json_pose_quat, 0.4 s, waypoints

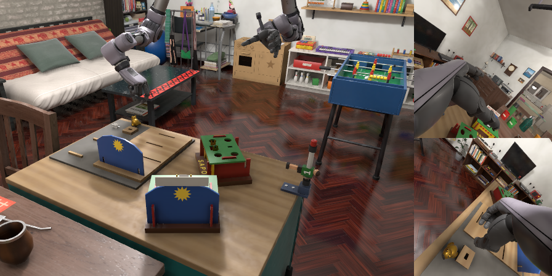R 383 -301 936, 3 -1 -100, 15 99 -1, 30, tips 15 25 124, 23 70 125, 5 70 125, -11 40 66, -27 38 59. L 431 186 1213, 83 -52 -18, -55 -81 -21, 96, tips 15 12 123, 26 -105 124, 5 -106 125, -16 -106 122, -40 -102 103. Base. Camera 1612 277 1443, -87 -19 -46, -23 97 2
{"right": {"position": [0.383, -0.301, 0.936], "rotation": [0.013, 0.074, 0.997, -0.005], "gripper": 0.030, "thumb": [0.015, 0.025, 0.124], "index": [0.023, 0.070, 0.125], "middle": [0.005, 0.070, 0.125], "ring": [-0.011, 0.040, 0.066], "little": [-0.027, 0.038, 0.059]}, "left": {"position": [0.431, 0.186, 1.213], "rotation": [0.109, 0.712, -0.290, 0.630], "gripper": 0.096, "thumb": [0.015, 0.012, 0.123], "index": [0.026, -0.105, 0.124], "middle": [0.005, -0.106, 0.125], "ring": [-0.016, -0.106, 0.122], "little": [-0.040, -0.102, 0.103]}, "base": [0.000, 0.000, 0.000]}

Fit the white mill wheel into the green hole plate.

{"right": {"position": [0.387, -0.337, 0.914], "rotation": [0.011, 0.286, 0.958, -0.004], "index": [0.023, 0.069, 0.125]}}
